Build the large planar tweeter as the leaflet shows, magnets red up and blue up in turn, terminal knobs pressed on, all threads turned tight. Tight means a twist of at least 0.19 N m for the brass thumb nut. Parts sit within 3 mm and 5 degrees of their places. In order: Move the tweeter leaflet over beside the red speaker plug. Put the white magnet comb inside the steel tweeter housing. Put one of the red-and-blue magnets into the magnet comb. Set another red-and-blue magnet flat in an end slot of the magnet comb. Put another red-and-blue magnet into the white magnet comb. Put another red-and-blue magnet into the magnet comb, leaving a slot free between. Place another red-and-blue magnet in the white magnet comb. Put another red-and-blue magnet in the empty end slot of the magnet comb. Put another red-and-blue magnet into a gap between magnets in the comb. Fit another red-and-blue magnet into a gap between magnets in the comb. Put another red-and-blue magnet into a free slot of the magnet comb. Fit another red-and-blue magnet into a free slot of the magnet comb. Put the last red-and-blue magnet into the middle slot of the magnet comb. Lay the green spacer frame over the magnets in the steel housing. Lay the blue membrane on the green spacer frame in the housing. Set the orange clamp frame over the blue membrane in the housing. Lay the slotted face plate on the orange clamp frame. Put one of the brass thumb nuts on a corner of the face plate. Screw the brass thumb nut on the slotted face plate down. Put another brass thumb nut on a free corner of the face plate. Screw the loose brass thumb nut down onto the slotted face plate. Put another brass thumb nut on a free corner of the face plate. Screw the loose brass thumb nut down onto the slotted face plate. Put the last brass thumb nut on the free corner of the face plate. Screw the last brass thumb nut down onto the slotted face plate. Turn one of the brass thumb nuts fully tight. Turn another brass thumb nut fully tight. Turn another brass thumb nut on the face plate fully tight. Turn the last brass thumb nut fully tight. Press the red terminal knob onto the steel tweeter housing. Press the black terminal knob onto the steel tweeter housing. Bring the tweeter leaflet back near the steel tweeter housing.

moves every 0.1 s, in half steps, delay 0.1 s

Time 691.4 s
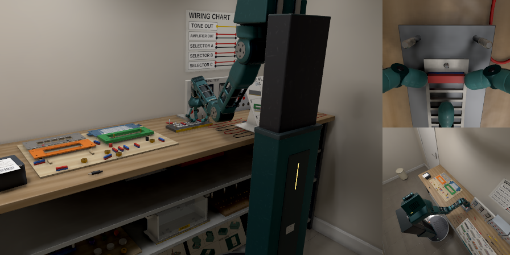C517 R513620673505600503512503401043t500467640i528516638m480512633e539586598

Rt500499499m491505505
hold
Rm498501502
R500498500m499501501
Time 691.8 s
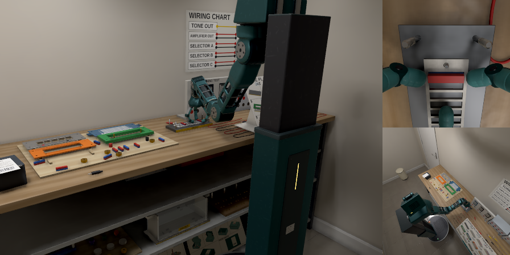C517 R513620673505600504512503401051t500466639i530517639m471516638e539586598

R500490500
R500484500
hold
hold
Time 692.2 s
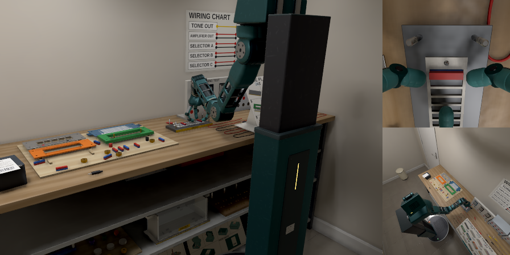C517 R513617673505600504512503401051t500466639i530517639m471517639e538586598

R500500500
hold
E501500
E512500
E533501
E562501
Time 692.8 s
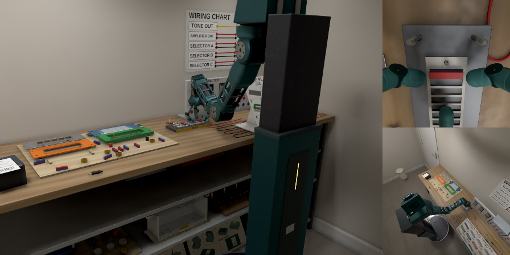C517 R513617673505600504512503401051t500466639i530517639m471517639e538586598

E591502
E618503
E639503
E655503
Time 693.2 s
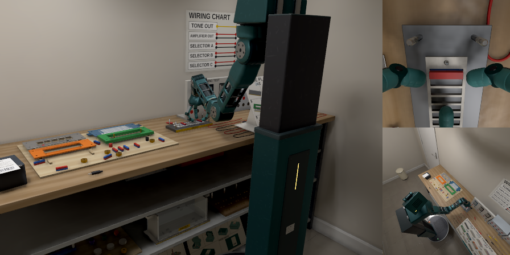C517 R513617673505600504512503401051t500466639i530517639m471517639e538586598

E664503
R500500498500500498500 E666504
E661504
E649503
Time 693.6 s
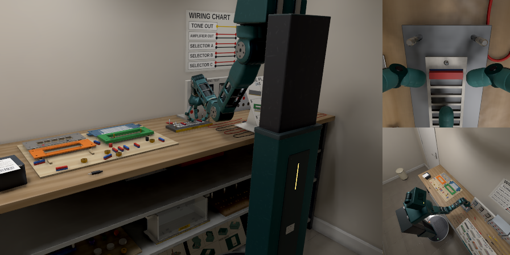C517 R513617673505600503512503401051t500466639i530517639m471517639e538586598

E630503
E606502
E578502
E546501
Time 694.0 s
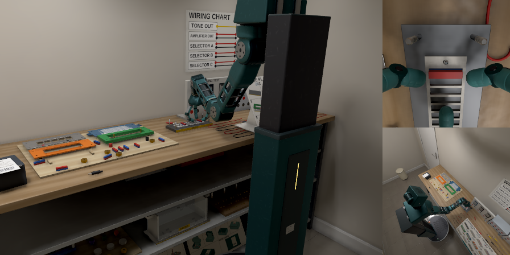C517 R513617673506600503512503401051t500466639i530517639m471517639e538586598

hold
hold
hold
hold
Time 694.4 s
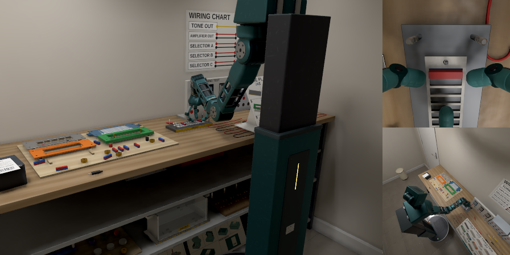C517 R513617673505600503512503401051t500466639i530517639m471517639e538586598

hold
hold
R495474493
R486450483499500503500
R464450455496500505500
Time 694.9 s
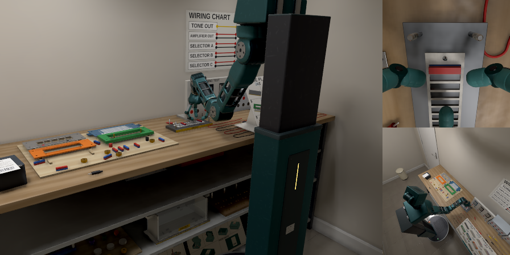C517 R511612671505600503512503401051t500466639i530517639m471517639e537585599

R443464425493498507500
R433480410493498507500
R429490408491500508500
R426496410491500508500
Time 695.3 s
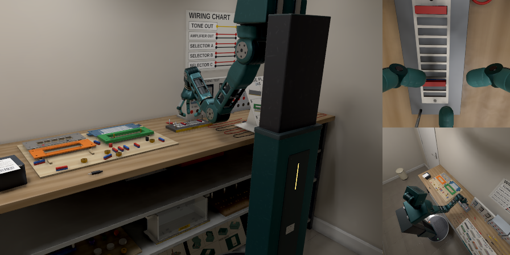C517 R500607656500600500513500401052t500466639i530517639m471517639e533586594

R421500414492500510500
R419502417492500510500
R416500420491500508500
R417500419491500508500
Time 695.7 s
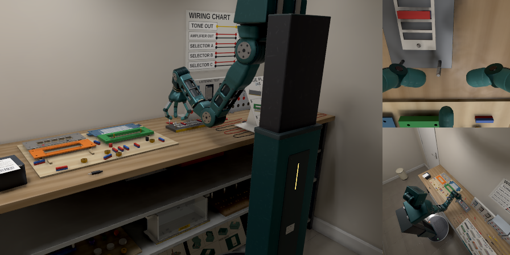C517 R482607637493600495513496401052t500466639i530517639m471517639e528588586

R422500415492500510500
R428500409492500510500
R431500407492498510500
R435500406492498510500
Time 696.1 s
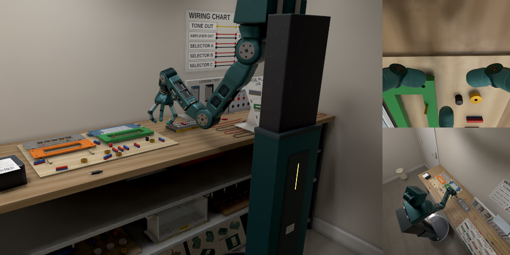C517 R463607615485598489514491401052t500466639i530517639m471517639e520588577

R440500403491500508500
R442502399491500508500
R444504398492500510500
R445508402492500510500
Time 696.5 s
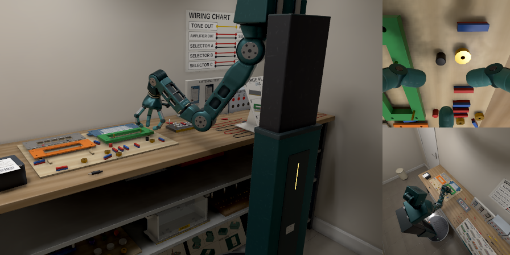C517 R450607593478596483515486402052t500466639i530517639m471517639e516588568

R446512411492498510500
R455518434493498507500
R469524458496500505500
R485516481
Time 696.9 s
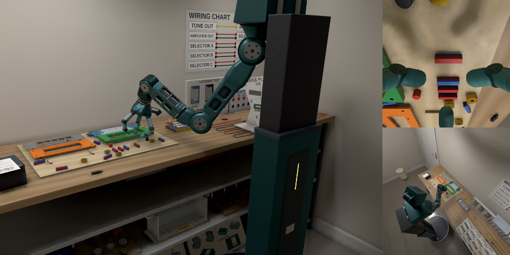C517 R441610578474594480516483403052t500466639i530517639m471517639e514588563

R497506495
hold
hold
R500518500
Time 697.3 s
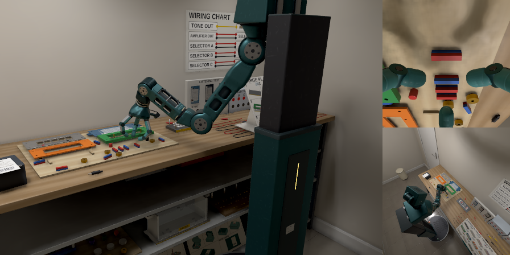C517 R440612577473594479516483403052t500466639i530517639m471517639e514588562

R500534500
R500538500
R503532501
R503518501
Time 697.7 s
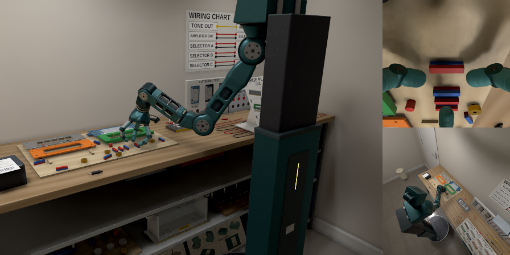C517 R440619577473594479516483403052t500466639i530517639m471517639e517590561

R500504500
hold
Rt500503498i498499497m502499498
Rt500509498i493496497m507496498
Rt500501500i499500500m501499500
Rt500501499i497498499m503498498
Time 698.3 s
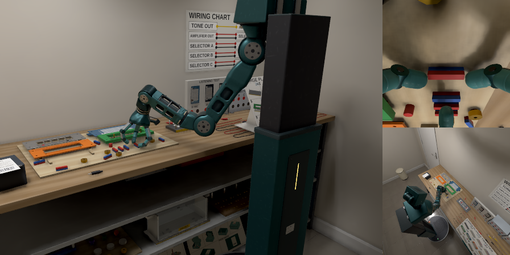C517 R440620577473594479516483403044t500470637i527516637m474515637e517590561

Rt500504496i493496495m505497496
Rt500506496i491495494m508495495
Rt500507496
hold
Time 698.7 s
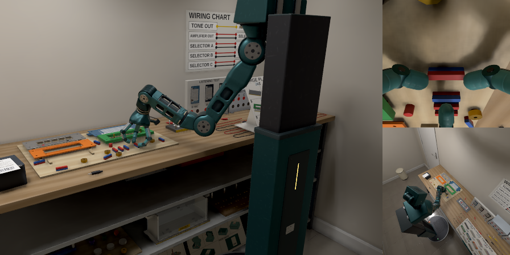C517 R440620577473594479516483403041t500469636i526515637m479512634e517590561

hold
R501472502
R505444507
R521436537
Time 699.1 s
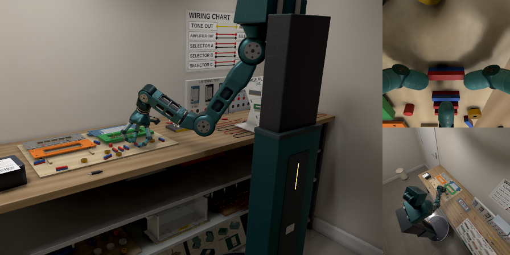C517 R440616577473594479516483403038t500469636i527515637m482510632e516589562

R539446568
R546462592
R545480605
R547492606
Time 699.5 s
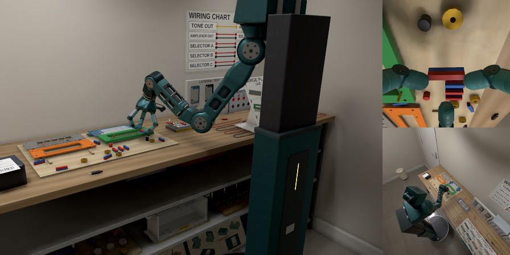C517 R448606593473594479516483403038t500469636i527515637m482510632e517588571

R550498604
R558500601500502500500
R564500597
R571500592
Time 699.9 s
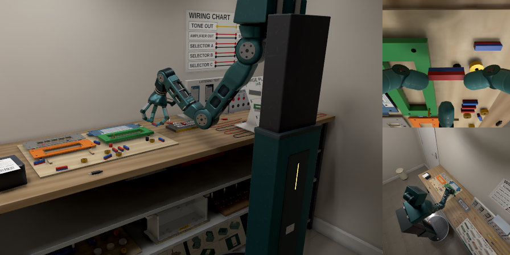C517 R458605613473594479516483403038t500469636i527515637m482510632e521588579

R577500588
R583500581
R585500577
R585500577
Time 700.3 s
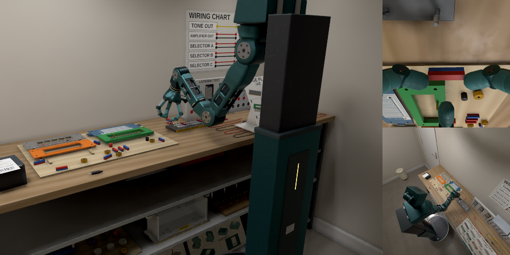C517 R477605634473594479515483403038t500469636i527515637m482510632e531588590

R584500580
R581502585500502500500
R574508590
R567516590
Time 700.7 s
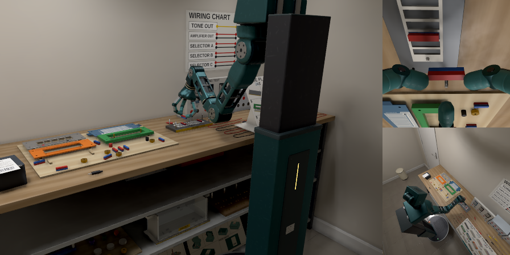C517 R495605652472594479515483403038t500469636i527515637m482510632e538585600

R560526583
R542534558
R524538532
R509524513
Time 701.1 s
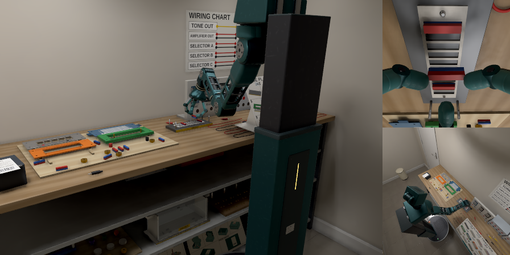C517 R506612668472594478515482403038t500469636i527515637m482510632e543582605

R501508502
hold
hold
R497506499502502496500
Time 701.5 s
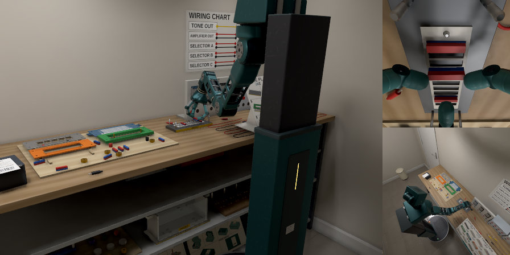C517 R507614668472594479515483403038t500469636i527515637m482510632e543582605

R496514498503502493500
R496518498
R499516498502502499500
R500510500
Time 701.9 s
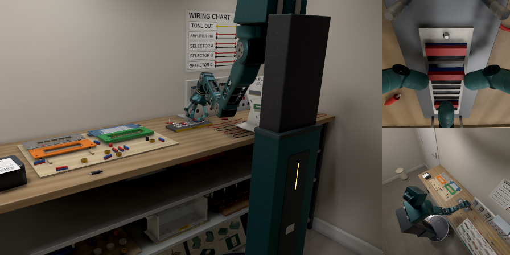C517 R506617668475595481513484402038t500469636i527515637m482510632e543583603

hold
hold
hold
R500502500
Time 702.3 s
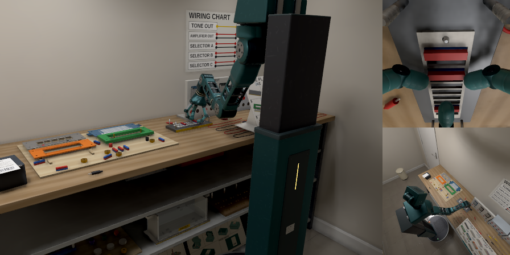C517 R506618668475595481512484402038t500469636i527515637m482510632e543583603

R500504500t500505498i493496496
Rt500502499i497499499
Rt500500501i501500500
Rt500498502i501501500m499501500
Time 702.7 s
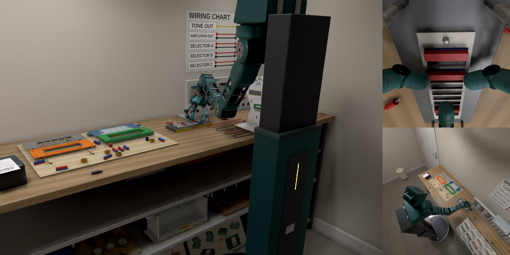C517 R506618668475595481512484402038t500469636i527515637m482510632e543583603

Ri502501501m498501500
Rt500497504i503502503m496502501
Rt500498503m491505505
Rt500500499m491505506
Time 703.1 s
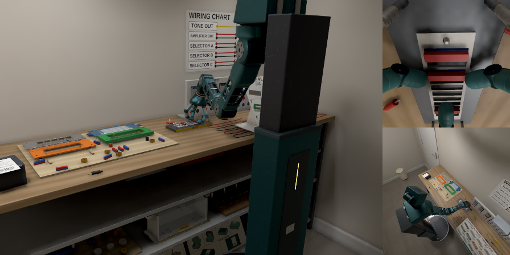C517 R506618668475595481512484402043t500467639i529517639m480512633e543583603

hold
Rt500500499
R500500500
R500492500
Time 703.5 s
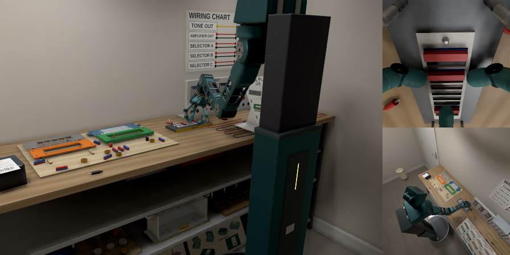C517 R506618668475595481512484402050t500467639i530517639m472516638e543583603

R500484500
Rt500499500
R500496500m499501500
hold
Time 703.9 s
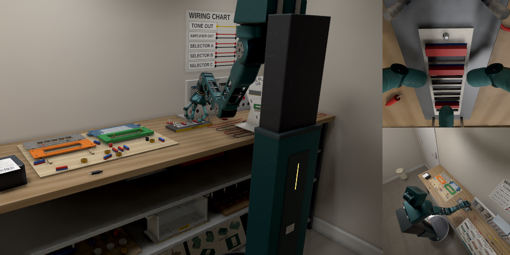C517 R506616668475595482512484402050t500467639i530517640m472516638e543583604

hold
R494476492
R484454480m499500501
R463456453500498500500
R441472424
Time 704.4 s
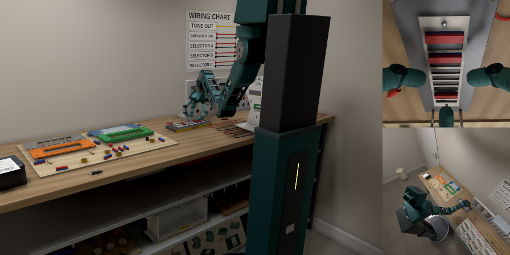C517 R504610665475595482513485402052t500466639i530517640m470517639e540583603

R430486412
R426492410
R424496411
R424500414497498502500
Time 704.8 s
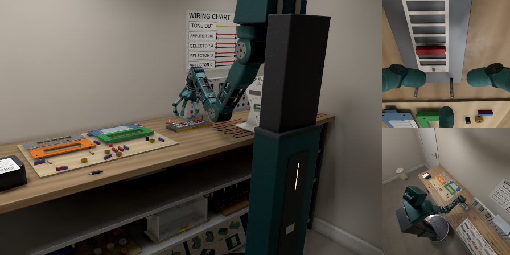C517 R488607646475595482513485402052t500466639i530517640m470517639e533587592

R420502419
R417500421
R417500419
R422500415
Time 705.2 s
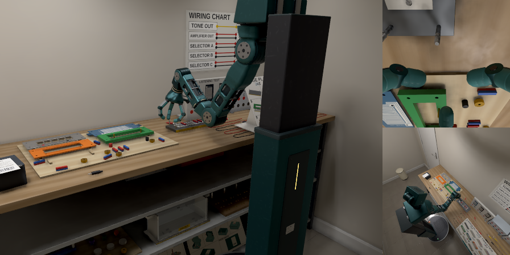C517 R471607628474595480514484402052t500466639i530517640m470517639e526588584

R429500411
R435498406
R440500403498498501500
R444500400
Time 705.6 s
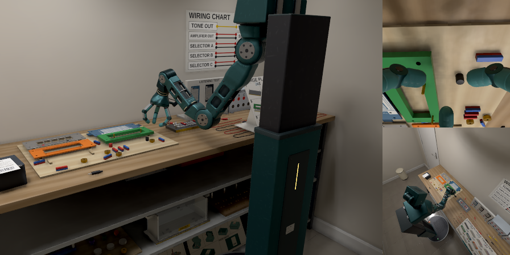C517 R456607608474595480514484402052t500466639i530517640m470517639e519588575

R440500403
R433500406499500503500
R429502408
R429502411498498501500
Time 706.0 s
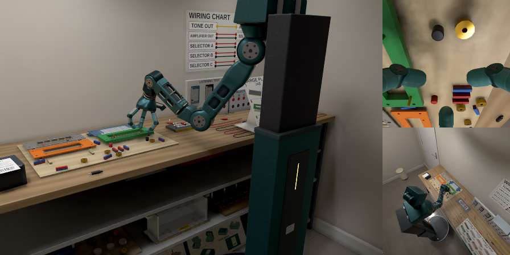C517 R442607587473594480515483402052t500466639i530517640m470517639e512586566

R430506412498498501500
R434512419
R451520436
R470522460
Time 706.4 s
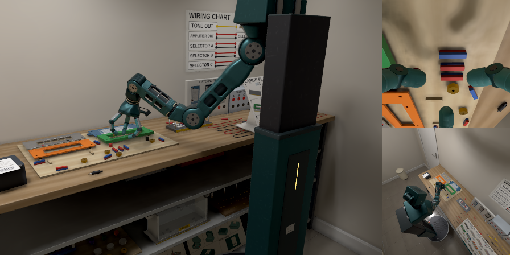C517 R427609568473594479516483403052t500466639i530517640m470517639e504580558

R488516482
hold
hold
hold
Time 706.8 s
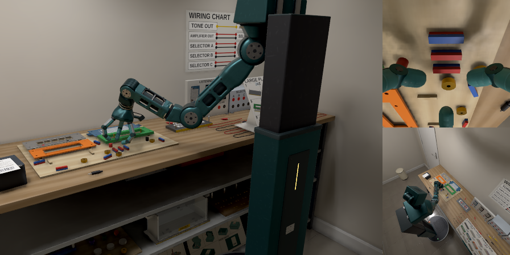C517 R424612565473594479516483403052t500466639i530517640m470517639e503580557

R500518500
R500534500
R501538502
R501532502
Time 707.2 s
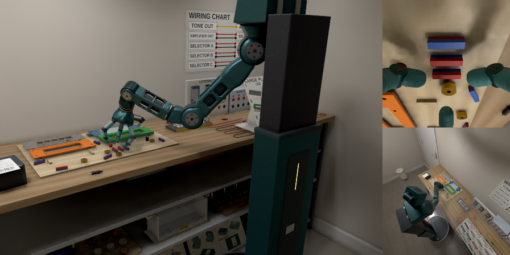C517 R424616565473594479516483403052t500466639i530517640m470517639e505582557

R500518500
hold
hold
Rt500503498i497499497m502499497
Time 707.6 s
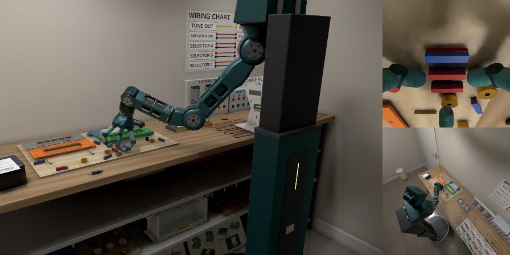C517 R424620565473594479516483403052t500466639i530517639m470517639e506582557

Rt500508498i493496497m507496497
Rt500501500i499499500m501499500
Rt500501499i498499499m503498499
Rt500504496i493496495m506497496
Rt500506495i491495494m508495494
